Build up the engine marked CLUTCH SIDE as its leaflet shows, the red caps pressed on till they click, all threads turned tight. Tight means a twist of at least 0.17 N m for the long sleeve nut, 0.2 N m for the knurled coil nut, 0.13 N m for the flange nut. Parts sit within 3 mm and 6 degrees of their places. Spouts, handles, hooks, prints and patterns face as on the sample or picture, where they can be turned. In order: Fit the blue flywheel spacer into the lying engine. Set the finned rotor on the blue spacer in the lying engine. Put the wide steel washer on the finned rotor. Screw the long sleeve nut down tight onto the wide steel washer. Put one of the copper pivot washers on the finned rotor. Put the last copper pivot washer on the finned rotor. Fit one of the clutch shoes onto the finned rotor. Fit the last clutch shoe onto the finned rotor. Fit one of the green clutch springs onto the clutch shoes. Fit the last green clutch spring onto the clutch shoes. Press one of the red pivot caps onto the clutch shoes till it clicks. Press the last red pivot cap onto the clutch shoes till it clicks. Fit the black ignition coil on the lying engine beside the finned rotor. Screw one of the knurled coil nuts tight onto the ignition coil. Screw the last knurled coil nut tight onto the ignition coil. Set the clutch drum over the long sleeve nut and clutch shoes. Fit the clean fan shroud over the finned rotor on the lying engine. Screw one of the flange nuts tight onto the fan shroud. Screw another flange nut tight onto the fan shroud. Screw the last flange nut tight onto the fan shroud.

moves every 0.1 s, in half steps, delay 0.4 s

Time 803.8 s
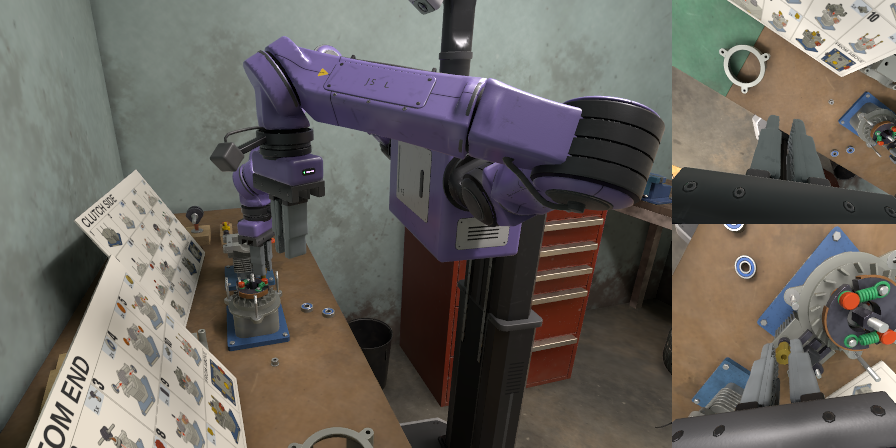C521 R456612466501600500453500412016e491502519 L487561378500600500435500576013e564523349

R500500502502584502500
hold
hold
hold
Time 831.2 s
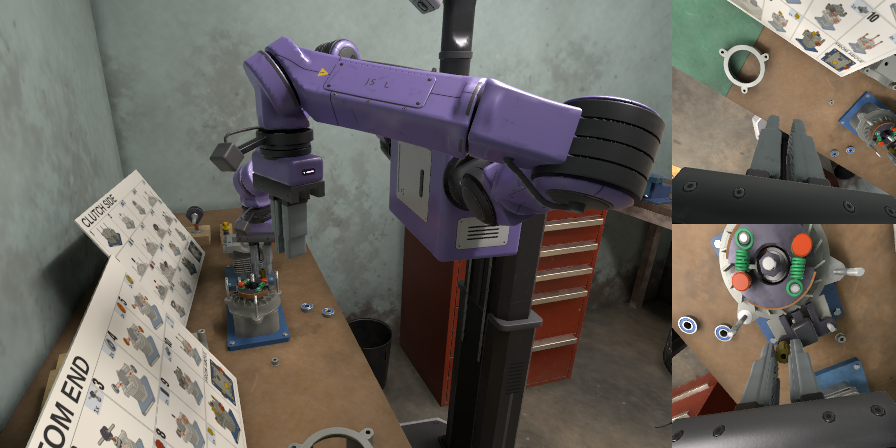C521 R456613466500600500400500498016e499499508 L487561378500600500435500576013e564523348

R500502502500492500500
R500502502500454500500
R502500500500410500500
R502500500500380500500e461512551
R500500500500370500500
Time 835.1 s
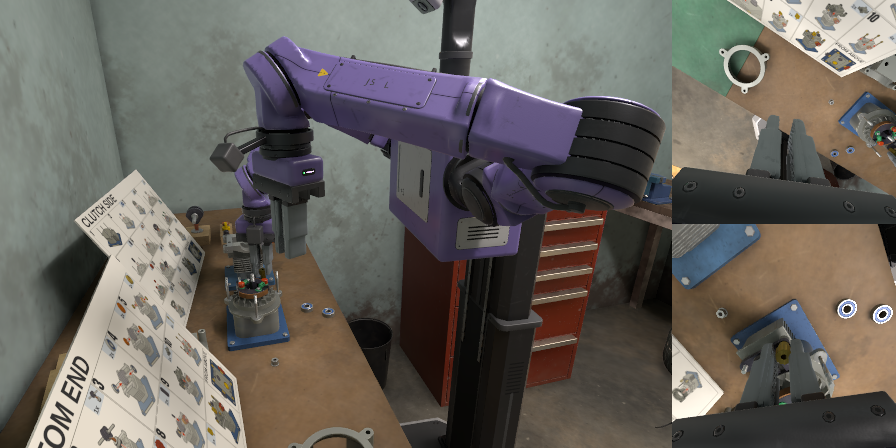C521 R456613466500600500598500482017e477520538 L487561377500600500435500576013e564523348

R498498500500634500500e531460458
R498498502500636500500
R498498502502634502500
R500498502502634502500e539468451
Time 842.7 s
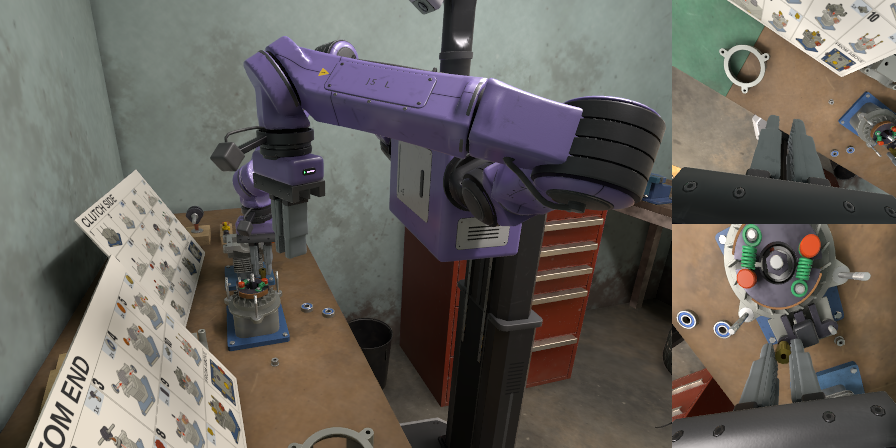C521 R456613466500600500400500497017e499499509 L487561377500600500435500576013e564523349

R500498500500500500510
R500498500500500500509
hold
hold
R500502502500494500500
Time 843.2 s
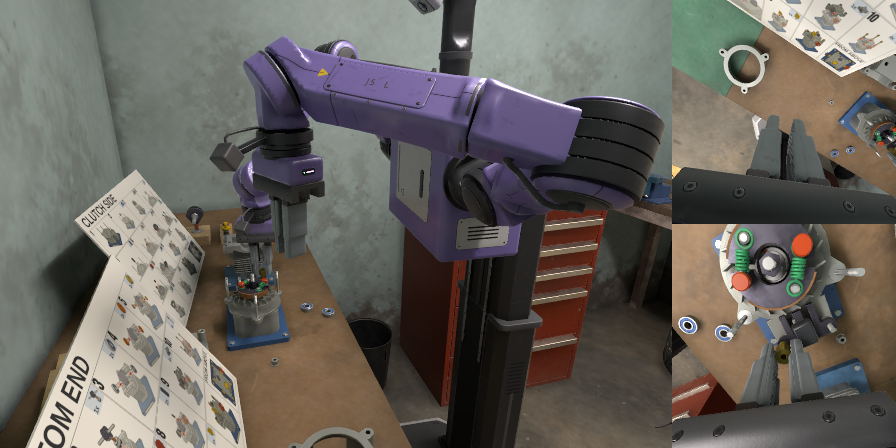C521 R456613466500600500400500498016e499499508 L487561378500600500435500576013e564523349

R500502502500460500500e486504518
R500500500500424500500
R500500500500396500500e467510542
R500500500500388500500
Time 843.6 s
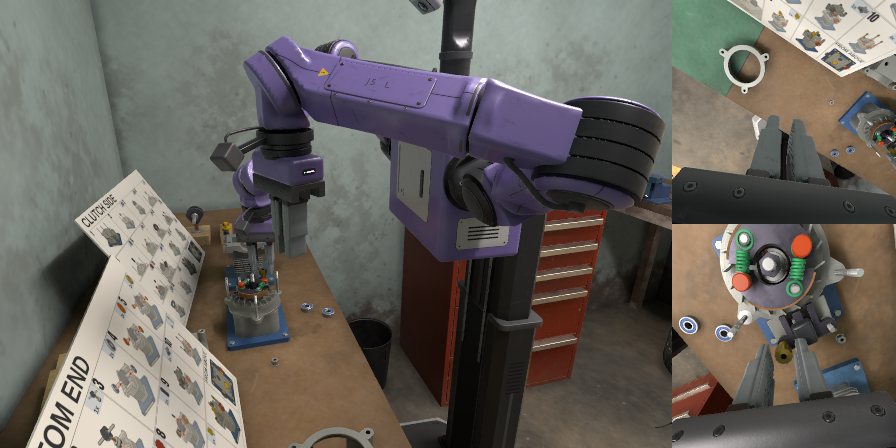C521 R456613466500600500400500497025e499499509 L487561377500600500435500576013e564523349

R500500500500386500500e463516548
R500500500500394500500
R500500500500426500500
R500500502500462500500
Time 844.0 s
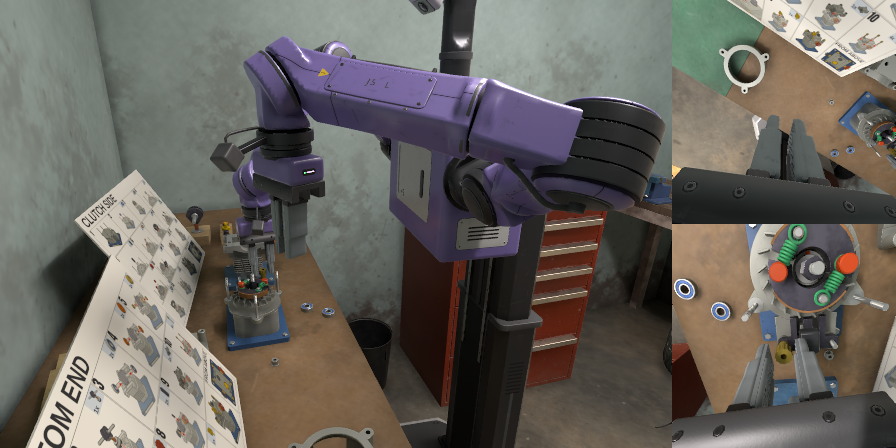C521 R456613466500600500411500454025e496500513 L487561377500600500435500576013e564523349

hold
hold
hold
R500500500500502500475
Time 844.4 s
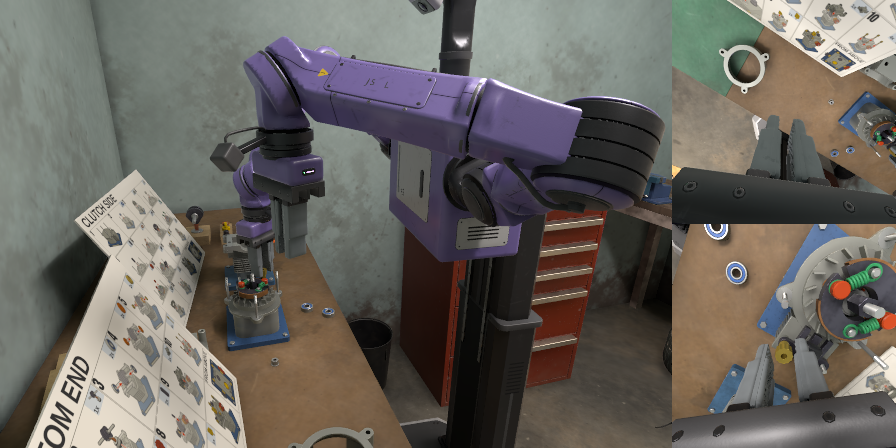C521 R456613466500600500452500412025e490503520 L487561378500600500435500576013e564523349

hold
hold
hold
hold
hold
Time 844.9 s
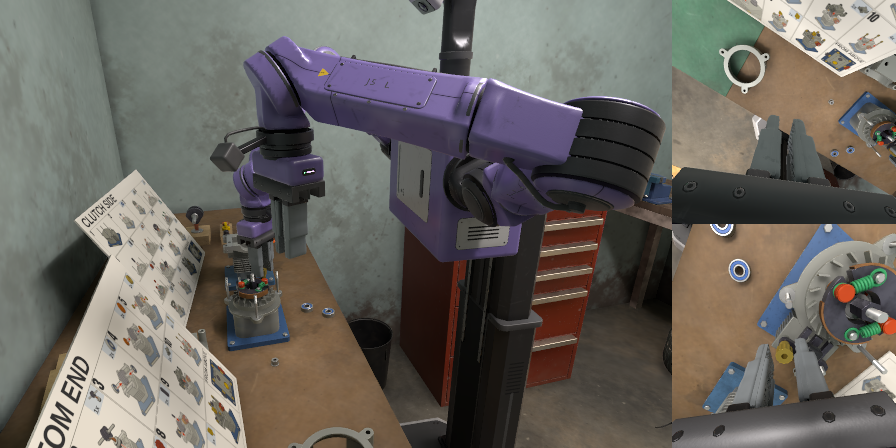C521 R456613466500600500452500412024e489503520 L487561377500600500435500576013e564523349

R502500500500524500500
R502500500500544500500
R502500500500544500500
hold
R500500502
hold
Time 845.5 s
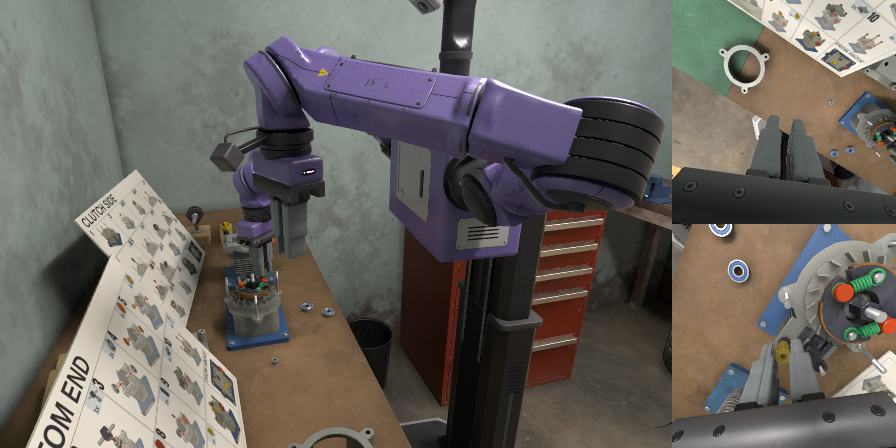C521 R456613466500600500446500416017e491503519 L487561378500600500435500576013e564523349

hold
R500500502500528500500e506498493
R500500502500552500500
R500500502500550500500
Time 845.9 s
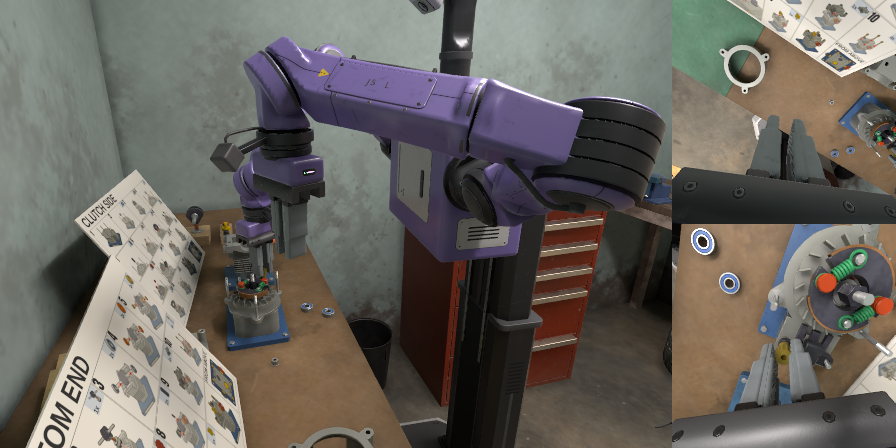C521 R456613466500600500434500425016e492502518 L487561377500600500435500576013e564523349

hold
hold
hold
R500500500502500500510
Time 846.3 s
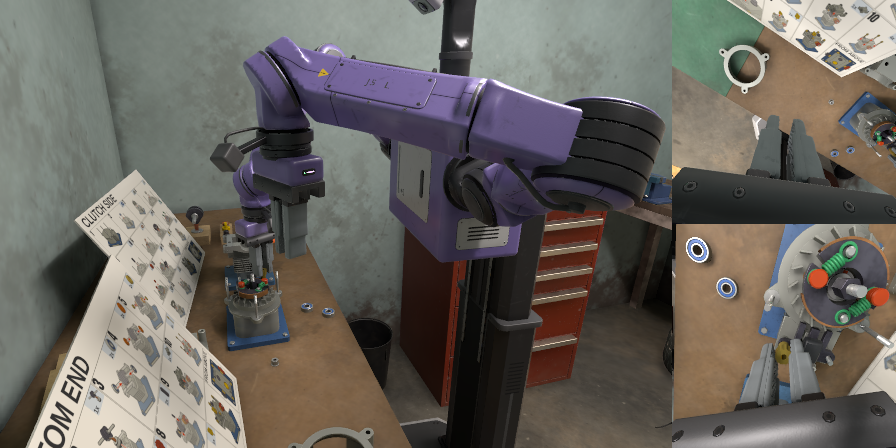C521 R456613466500600500421500438016e493501516 L487561378500600500435500576013e564523349

hold
hold
hold
R500498500498500500474
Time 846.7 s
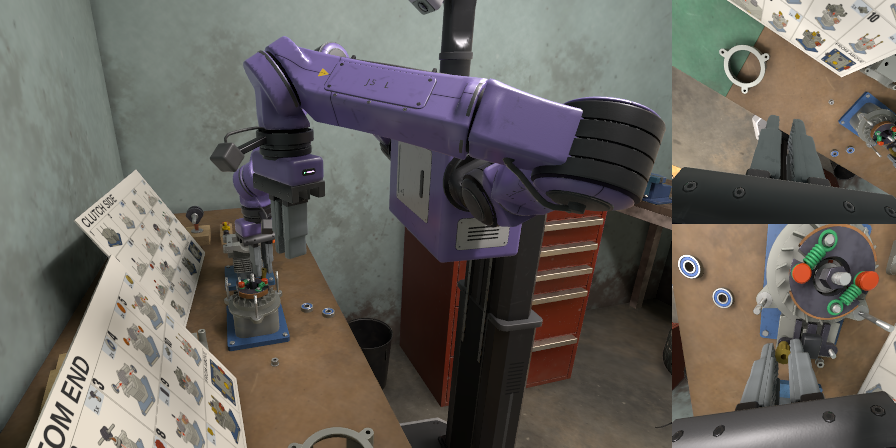C521 R456613466500600500418500443020e494501515 L487561377500600500435500576013e564523349

hold
hold
R500500502
R500500502500504500500
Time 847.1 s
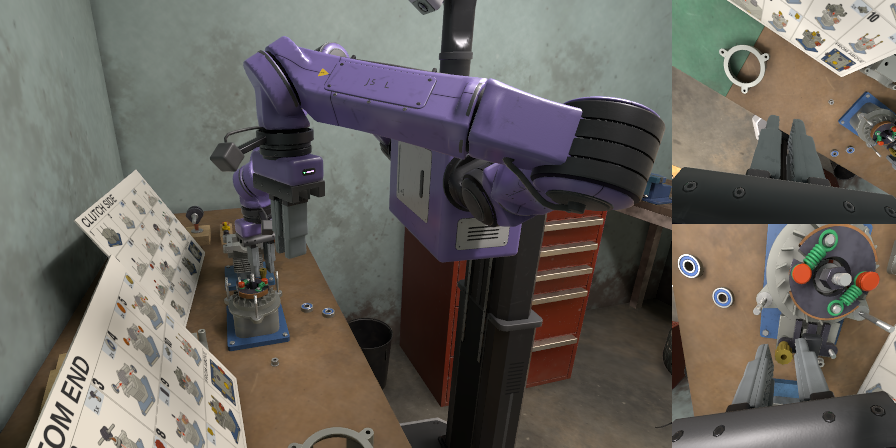C521 R456613466500600501418500443026e494501515 L487561377500600500435500576013e564523349

R500500502500508500500
R500500502500512500500
R500500502500514500500
R500500500502514500500
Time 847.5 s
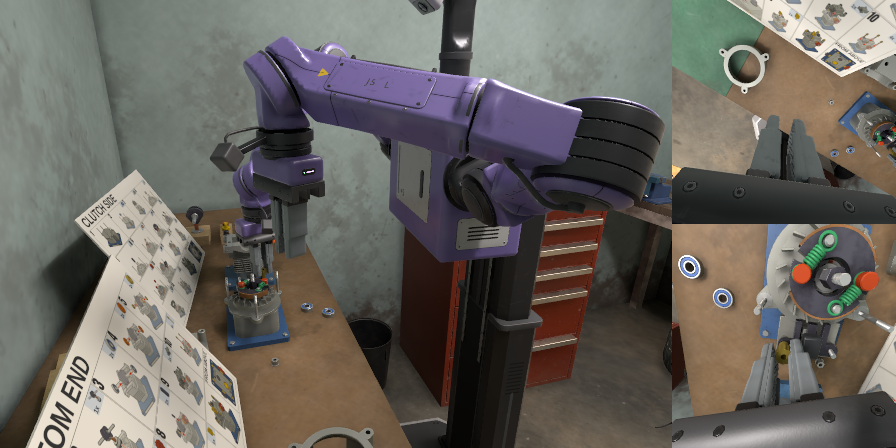C521 R456613466500600500418500443016e494501515 L487561377500600500435500576013e564523349

hold
hold
hold
R500500500500502500510
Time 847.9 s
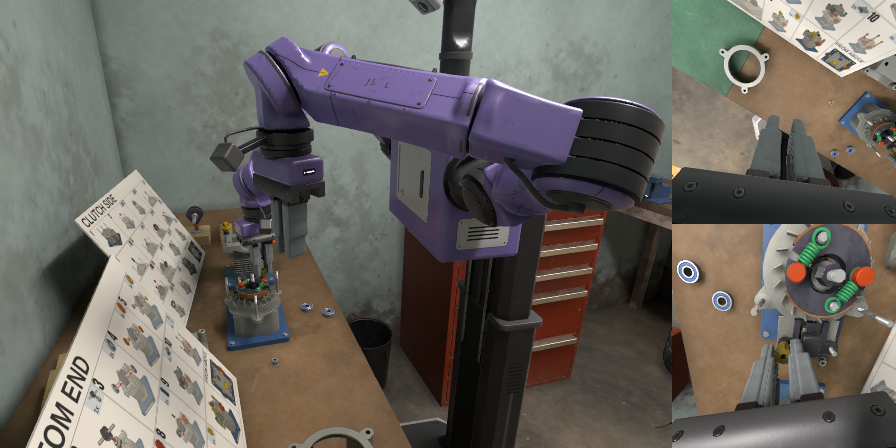C521 R456613466500600500414500449016e494501514 L487561377500600500435500576013e564523349

hold
hold
hold
hold
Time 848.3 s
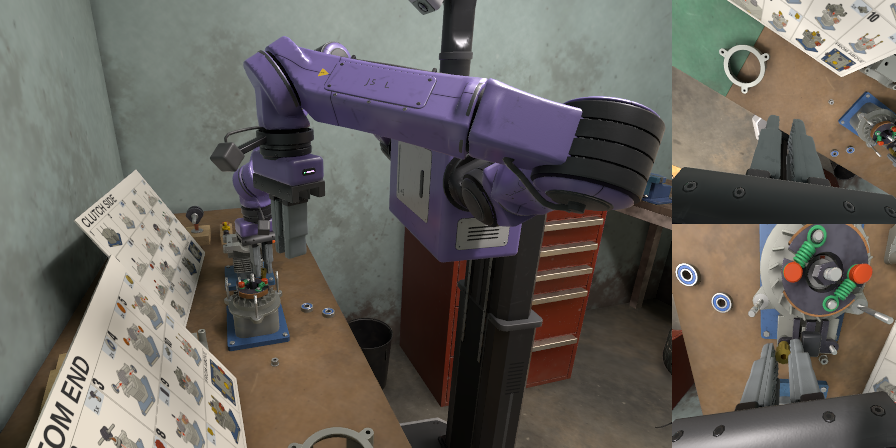C521 R456613466500600501413500450016e495501514 L487561378500600500435500576013e564523349

hold
R500478500
R500456500e510480522
R500438500
R502440500
R502460502
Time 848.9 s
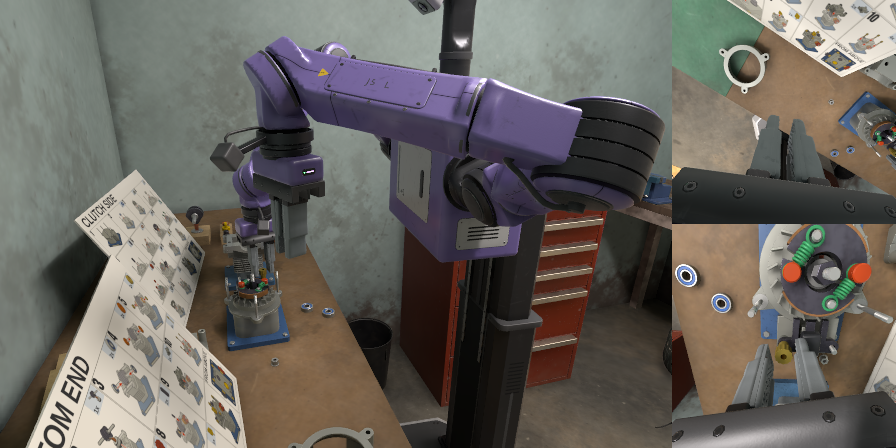C521 R456612466500600501413500451026e495500514 L487561378500600500435500576013e564523349

R500480500
hold
hold
hold
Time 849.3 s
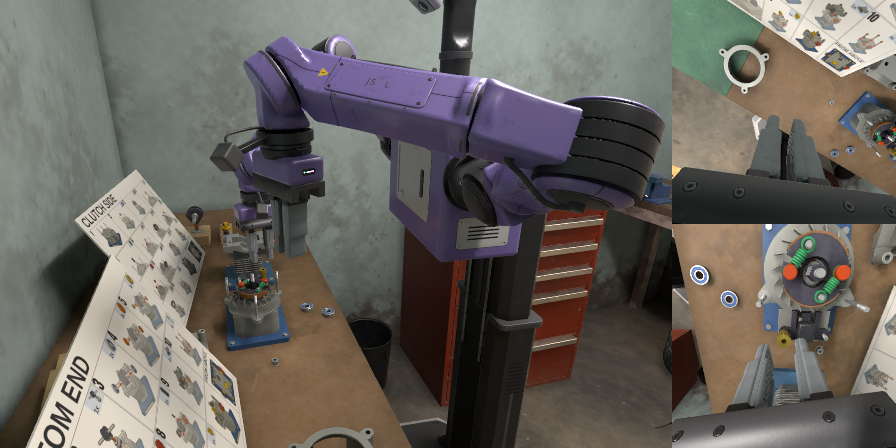C521 R456603466500600500413500451026e497497517 L487561378500600500435500576013e564523349

hold
Re477510530
R502500500e454526556
Re437542577
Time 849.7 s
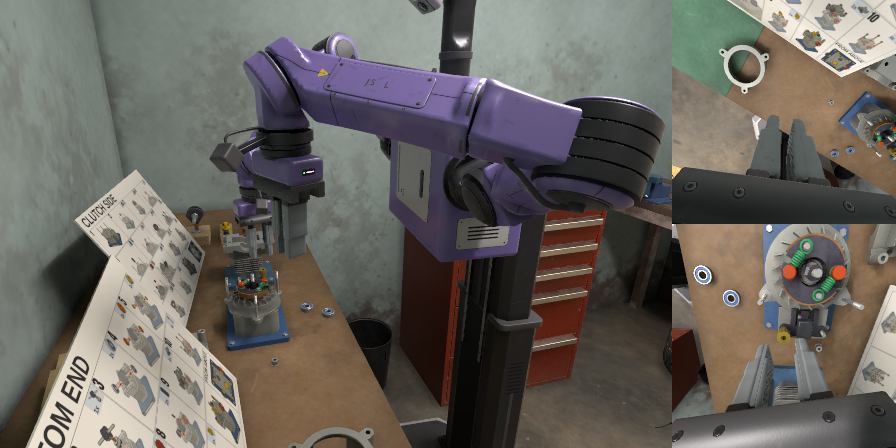C521 R456602466500600501413500451026e498496518 L487561377500600500435500576013e564523349

Re435554578
Re437566577
Re440576571
Re443586566
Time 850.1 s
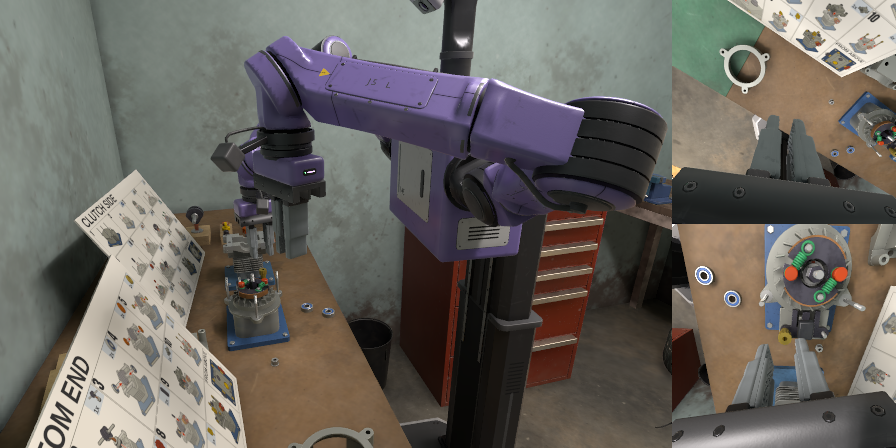C521 R457602466500600501413501451026e492499525 L487561377500600500435500576013e564523349

Re449592559
Re454600552
Re468582536
hold
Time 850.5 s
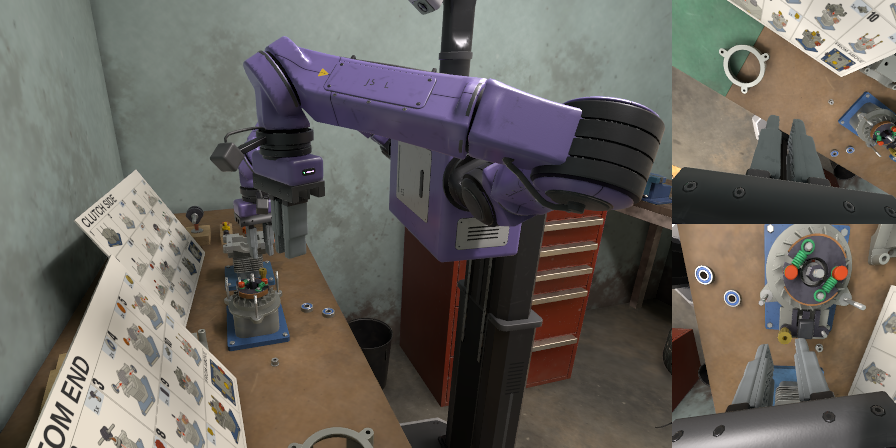C521 R457602466500600501413500451026e483508535 L487561378500600500435500576013e564523349

R500500500
hold
hold
hold
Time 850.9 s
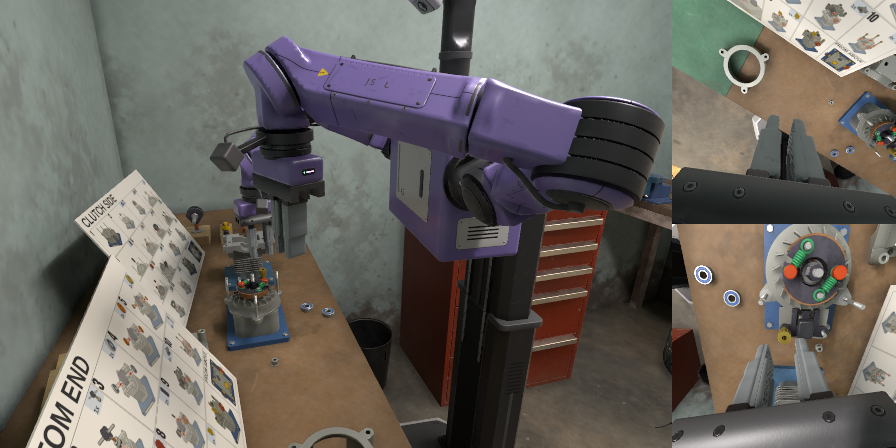C521 R456602466500600500413500451026e475525545 L487561378500600500435500576013e564523349

R497500526500492500500e508486520
R495500554500482500500e518472543
R493500591498470500500e527472575
R492502615498464500504e532490601
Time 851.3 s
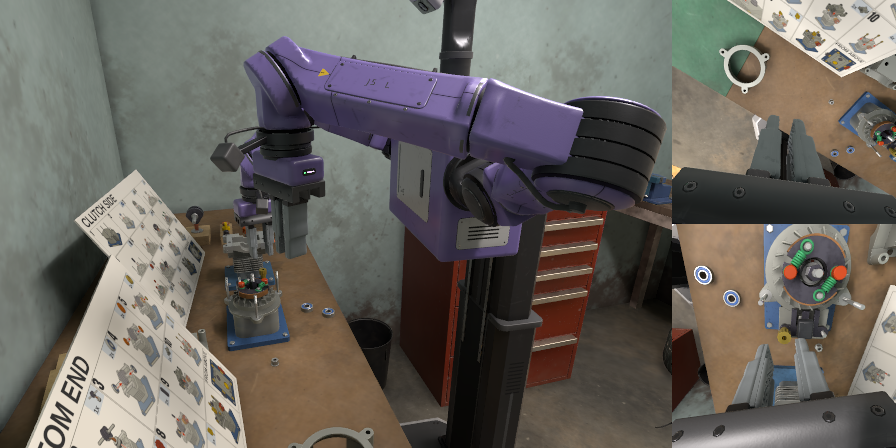C521 R456602466500600501413500451026e474527545 L487561377500600500435500576013e564523348

R491502631500460500500e537514618
R490504637500458500500e542528621
R490504637502456500500e551536619
R490504635502456500500e558540612
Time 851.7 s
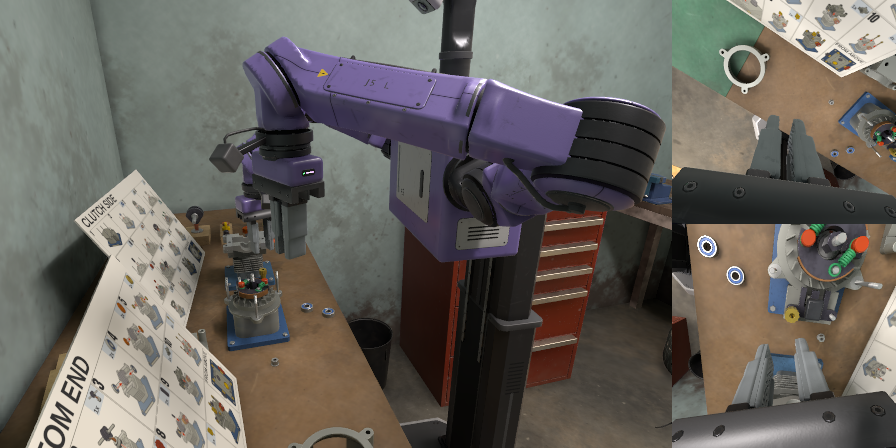C521 R455602479500600500421500438030e478523556 L487561377500600500435500576013e564523349

R490504635502456500500e566544604
R490504637502456498500e572550597
R487506638502456498500
R487510638502456498500
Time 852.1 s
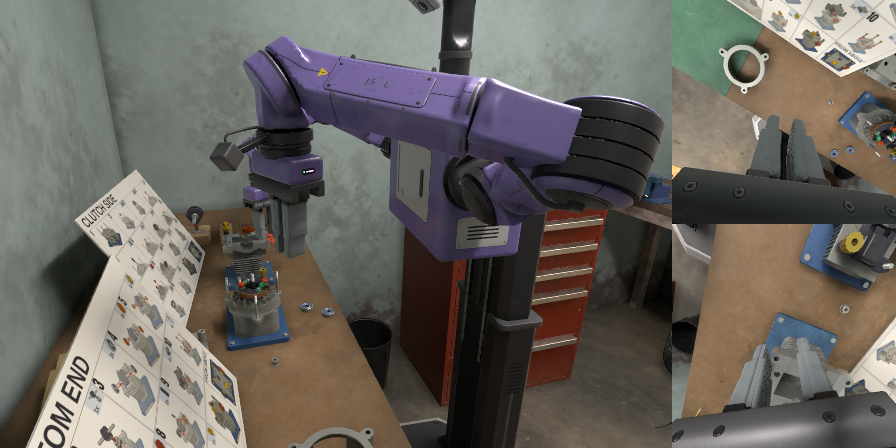C521 R453603503499600499440499420030e487529578 L487561378500600500435500576013e564523348

R488518636502456500500
R488524634502456500500
R491530633502456500500
R491532633502456500500
